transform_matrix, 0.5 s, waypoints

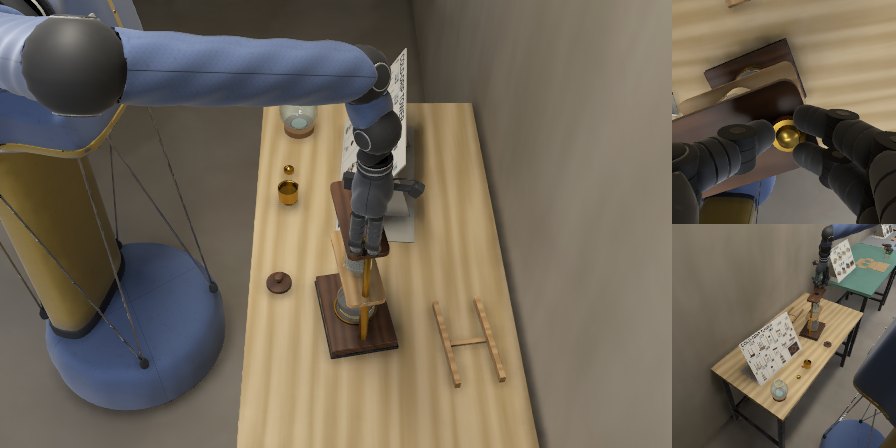R 784 -300 360, -1 1 -100, -1 -100 -1, 13, tips 0 -18 176, 15 16 177, -15 18 178. Base. Camera 924 -1182 1421, -15 64 -75, 97 23 1
matrix: 1.000 -0.008 -0.009 0.784 -0.008 -1.000 0.008 -0.300 -0.009 -0.008 -1.000 0.360; gripper: 0.013; thumb: 0.000 -0.018 0.176; index: 0.015 0.016 0.177; middle: -0.015 0.018 0.178
base: 0.000 0.000 0.000

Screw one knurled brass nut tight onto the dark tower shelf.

matrix: 0.541 -0.841 -0.009 0.785 -0.841 -0.542 0.008 -0.302 -0.012 0.003 -1.000 0.360; gripper: 0.000; thumb: 0.000 -0.007 0.171; index: 0.015 0.008 0.174; middle: -0.015 0.007 0.174
